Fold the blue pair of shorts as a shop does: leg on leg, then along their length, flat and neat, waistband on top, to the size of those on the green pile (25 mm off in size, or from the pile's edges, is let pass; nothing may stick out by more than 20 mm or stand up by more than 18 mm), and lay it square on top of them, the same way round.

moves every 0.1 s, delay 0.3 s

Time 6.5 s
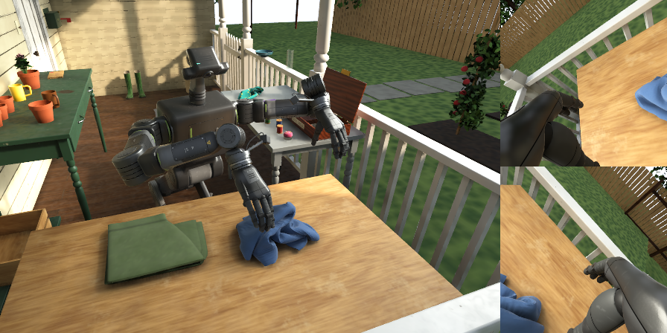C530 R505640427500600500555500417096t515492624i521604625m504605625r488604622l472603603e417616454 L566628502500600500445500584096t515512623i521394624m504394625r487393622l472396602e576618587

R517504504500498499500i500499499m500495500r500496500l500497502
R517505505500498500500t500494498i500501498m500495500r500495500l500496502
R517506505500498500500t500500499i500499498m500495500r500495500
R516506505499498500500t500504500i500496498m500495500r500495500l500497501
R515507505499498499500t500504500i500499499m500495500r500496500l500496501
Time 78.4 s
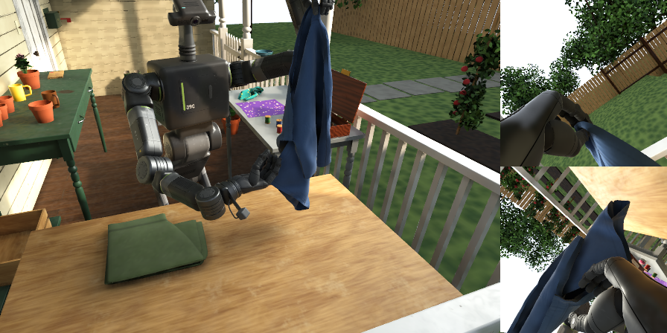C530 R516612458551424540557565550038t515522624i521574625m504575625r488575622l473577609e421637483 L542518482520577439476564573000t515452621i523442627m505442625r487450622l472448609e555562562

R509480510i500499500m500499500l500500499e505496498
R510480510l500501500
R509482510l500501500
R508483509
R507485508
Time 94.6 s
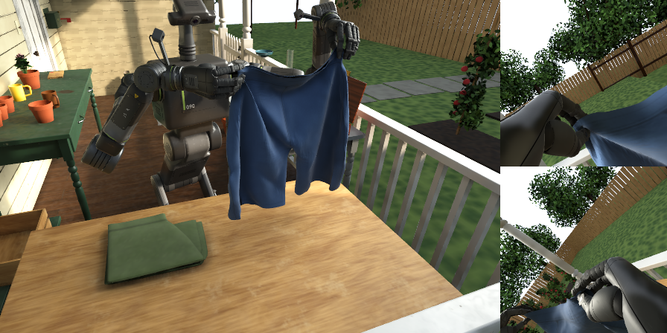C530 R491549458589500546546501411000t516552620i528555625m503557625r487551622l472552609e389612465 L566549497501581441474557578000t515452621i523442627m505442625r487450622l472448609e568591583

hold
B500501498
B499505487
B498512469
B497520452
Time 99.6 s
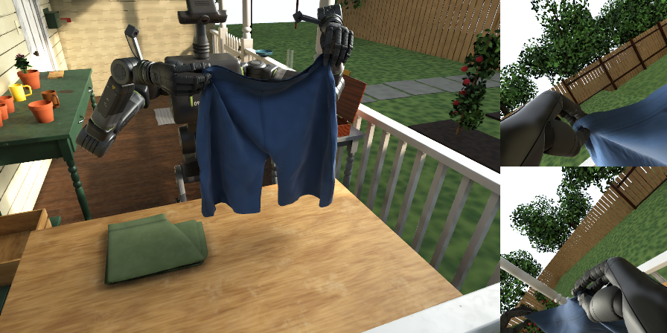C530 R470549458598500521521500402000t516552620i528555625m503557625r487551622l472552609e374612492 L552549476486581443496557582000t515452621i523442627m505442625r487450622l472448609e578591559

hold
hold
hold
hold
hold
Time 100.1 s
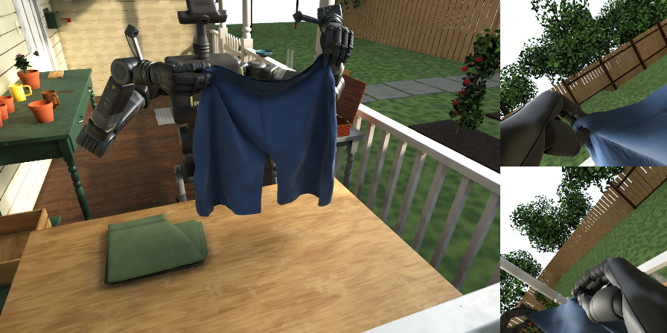C530 R470549458598500521521500402000t516552620i528555625m503557625r487551622l472552609e374612492 L552549476486581443496557582000t515452621i523442627m505442625r487450622l472448609e578591559

hold
hold
hold
hold
hold
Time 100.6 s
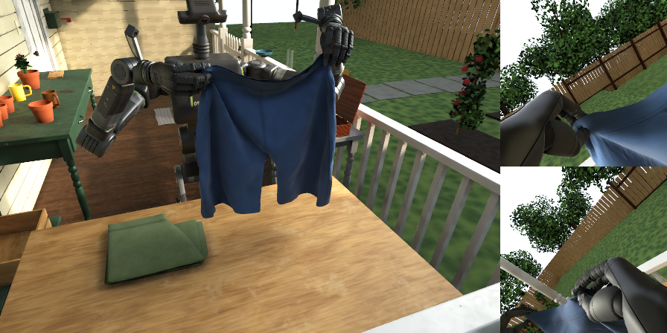C530 R470549458598500521521500402000t516552620i528555625m503557625r487551622l472552609e374612492 L552549476486581443496557582000t515452621i523442627m505442625r487450622l472448609e578591559

hold
hold
hold
hold
hold
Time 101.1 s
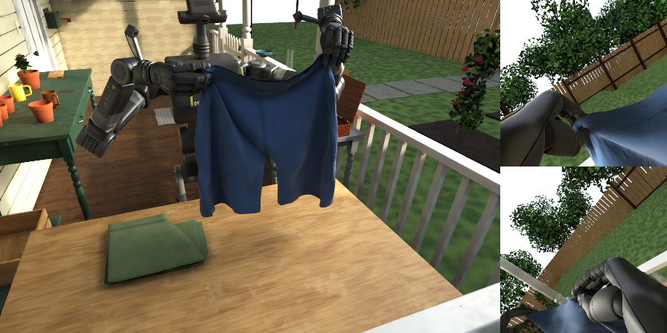C530 R470549458598500521521500402000t516552620i528555625m503557625r487551622l472552609e374612492 L552549476486581443496557582000t515452621i523442627m505442625r487450622l472448609e578591559

hold
hold
hold
hold
hold
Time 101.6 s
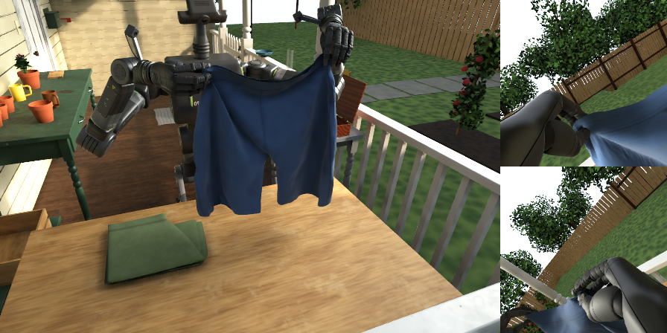C530 R470549458598500521521500402000t516552620i528555625m503557625r487551622l472552609e374612492 L552549476486581443496557582000t515452621i523442627m505442625r487450622l472448609e578591559

hold
hold
hold
hold
hold
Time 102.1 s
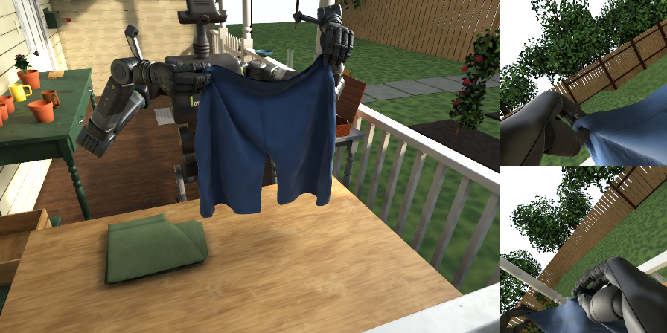C530 R470549458598500521521500402000t516552620i528555625m503557625r487551622l472552609e374612492 L552549476486581443496557582000t515452621i523442627m505442625r487450622l472448609e578591559

hold
hold
hold
hold
hold
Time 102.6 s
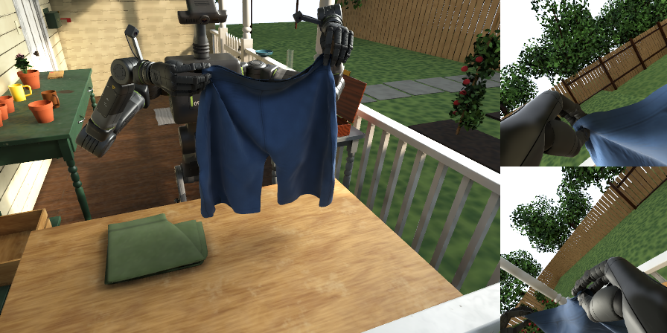C530 R470549458598500521521500402000t516552620i528555625m503557625r487551622l472552609e374612492 L552549476486581443496557582000t515452621i523442627m505442625r487450622l472448609e578591559

hold
hold
hold
hold
hold
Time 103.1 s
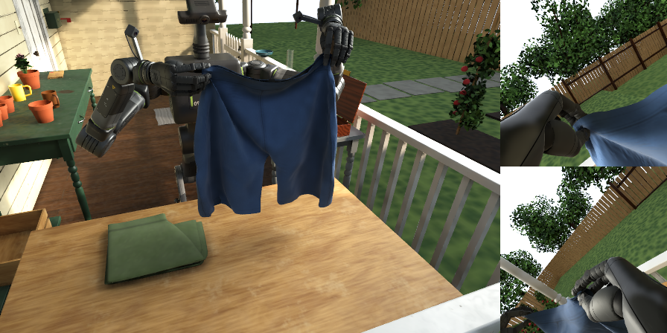C530 R470549458598500521521500402000t516552620i528555625m503557625r487551622l472552609e374612492 L552549476486581443496557582000t515452621i523442627m505442625r487450622l472448609e578591559

hold
hold
hold
hold
hold
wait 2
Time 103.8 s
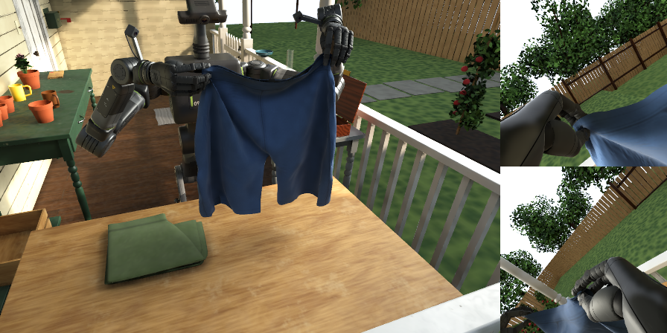C530 R470549458598500521521500402000t516552620i528555625m503557625r487551622l472552609e374612492 L552549476486581443496557582000t515452621i523442627m505442625r487450622l472448609e578591559

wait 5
R505499497500501500500 L505499498499499499500
R511499491500503500500 L512499494497498499500
R520500483500505501500 L520501488495496498500
R526500477500507501500 L527502484494494498500
R531502473500508501500 L530503480493493497500
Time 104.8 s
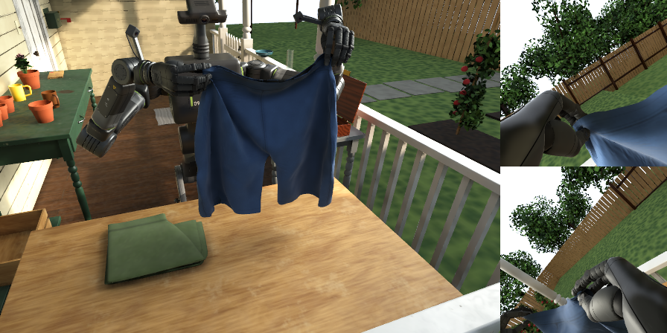C530 R472550456598500519519500402000t516552620i528555625m503557625r487551622l472552609e376612491 L555549474487580441495559581000t515452621i523442627m505442625r487450622l472448609e578591559

R530503472500509501500 L531504478492493497500
R529505471500509501500 L529505476492493496500
R527505470499509500500 L527506476492493496500
R526506469500509500500 L524506475492493496500
R525506468500509501500 L523507473492493497500
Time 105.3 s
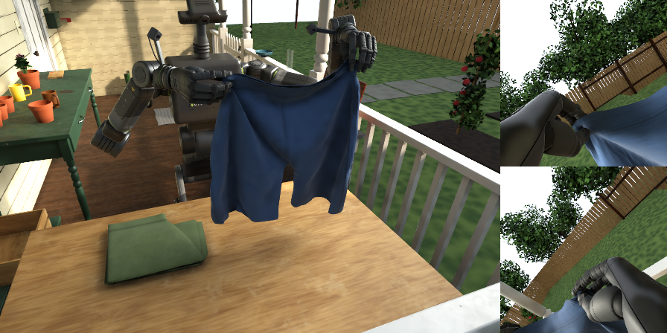C530 R488552440600502506506500400000t516552620i528555625m503557625r487551622l472552609e391609487 L570551462498573431489568572000t515451621i523442627m505442625r487450622l472448609e577595559

R525507466500509501500 L522508470493493497500
R524509464500509501500e529488499 L522509467494494497500
R524510460500508501500 L521511463494494496500
R523511456500508501500 L521512460494494496500
R522514456501508502500 L520514459494494496500
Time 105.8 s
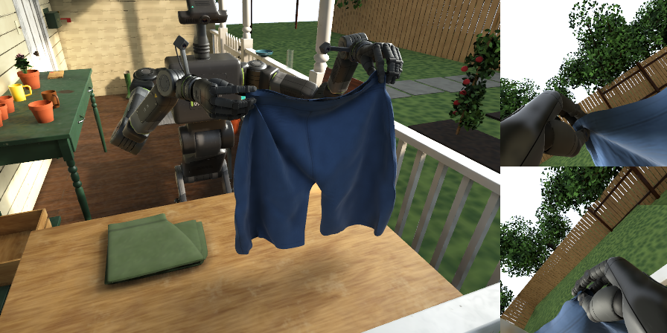C530 R502556422600504491491500400000t516552620i528555625m503557625r487551622l472552609e407606486 L583556446510564423485577562000t515451621i523442627m505442625r487450622l472448609e573599553

R521515457500508502500 L520515460494495496500
R518517463500509501500 L516518465494495496500
R513518470500508501500 L512518473495494497500
R507519483499505502500 L506519484496495497500
R500519494497502503500 L501519495498497498500
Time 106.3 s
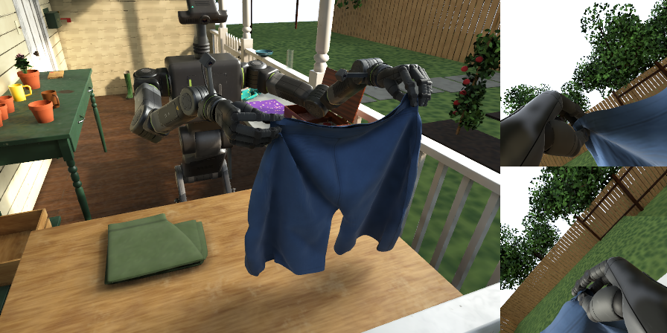C530 R513564399597507478478500402000t516552620i528555625m502557625r487551622l472552609e425595487 L595564425521555419485584553000t515451621i523442627m505442625r487450622l472448609e564597542

R494522507494497505500 L496521508500498500500
R490523517491493506500e474527494 L491522519502499501500
R487525527490491506500 L488525529503499501500
R485527534490490507500 L487527535504500501500
R484530540490489507500 L485529540504500501500
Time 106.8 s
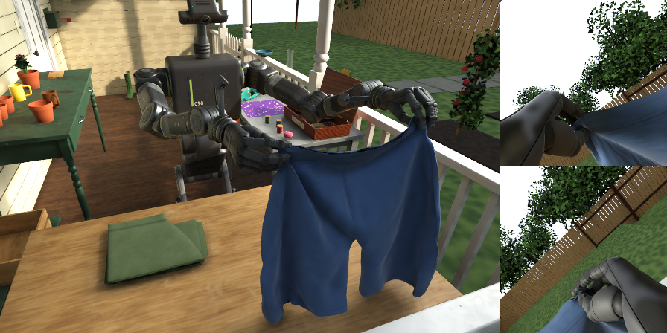C530 R515575395597512477478493403000t516552620i528555625m502557625r487551622l472552609e428596489 L596575422526552419484585550000t515451621i523442627m505442625r487450622l472448609e561602540

R483529543490489507500 L484529542504500501500
R483530543490489507500 L484530542504500502500
R484529541490489507500 L485529540505501502500e509525538
R486528536490488506500e459503501 L486529536505501502500e508519536
R487529533490488507500e460493499 L487530534506500502500
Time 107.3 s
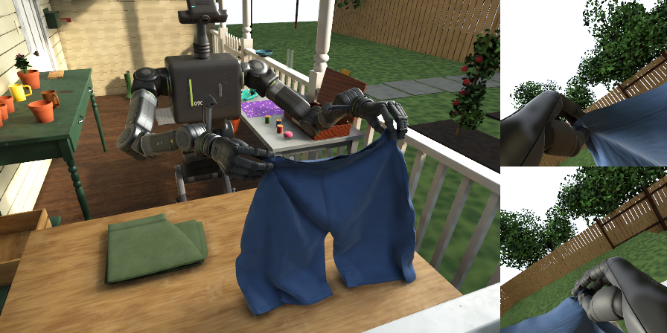C530 R508590414597522491497474404000t516553619i528555625m502558625r487551622l472552609e408614488 L590590441526558423482581555000t515451621i523442627m505442625r487450622l472448609e566623555

R487527531489489507500e463486499 L488529532506500502500
R487528531489489507500e466483499 L488528530506500502500
R487527530490489507500e470476497 L488528530506500502500
R488528529490489507500 L488529530507500502500
R488527530490489507500 L489528530507501502500
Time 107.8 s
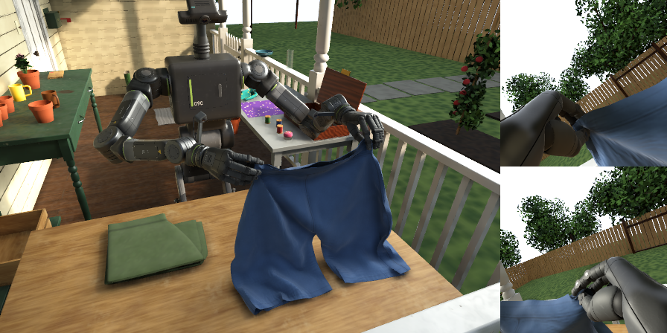C530 R502608434594535505521456413000t516553619i528555625m502558626r487551622l472552609e384616490 L584607461523566429479575563000t515451621i523442627m505442625r487450622l472448609e569635577

R488528530490489507500 L490528529506501502500
R488528529490489507500 L489529529506500502500
R489528529490489507500 L489529529506500502500
R489528530490489508500 L489529529506500502500
R490528529490489508500 L490528528506500502500
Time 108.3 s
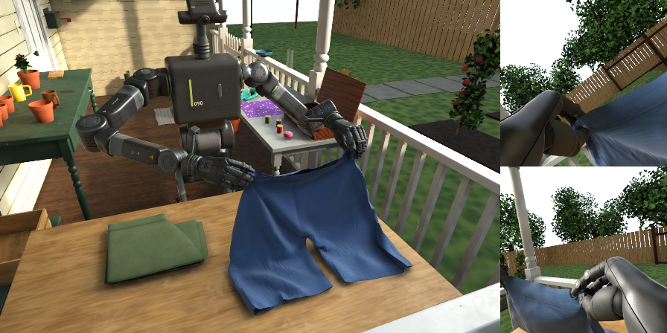C530 R496623449586548515543446427000t516553619i528555625m502558626r487551622l472552609e374604490 L579623476521574436477567571000t515451621i523442627m505442625r487450622l472448609e569640594

R490527528489489507500 L490527527507500502500
R490527529489489507500 L490528527507500502500
R490527529490489507500e499491499 L490529527506500502500
R491527528490490507500 L490528527506500502500
R491527527490490507500 L490528526506500502500
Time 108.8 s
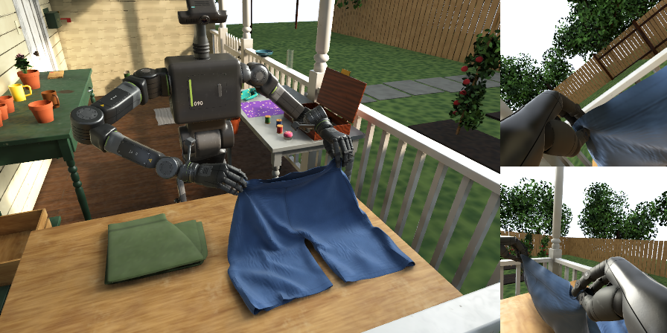C530 R491639464575563520562442448000t515553619i528555625m502558626r487551622l472552609e371599490 L574639491518582445475558578000t515451621i523442627m505442625r487450622l472448609e567642610

R491529527490489508500 L490528525506500502500
R491527527490489508500 L491528525506500502500
R491528528489489507500 L491528525506500502500
R491527528489489507500 L491527525506500502500
R491527528490489507500 L490527525506500502500
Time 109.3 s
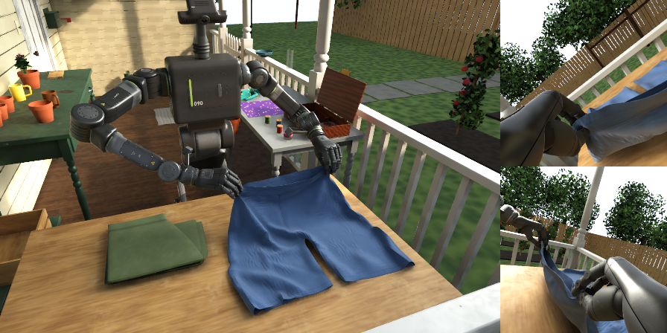C530 R487654478562576521578444471000t515553619i528555625m502558626r487551622l472552609e371597489 L569654505515587454473549583000t515451621i523442627m505442625r487450622l472448609e562643624

R491525528490490507500 L490527526506500502500
R491526529490490507500 L490527527506500502500
R490525530490489507500 L490525527508500503500
R490524531490489508500 L490524527510500503500
R490523531490490507500 L490523527510500503500
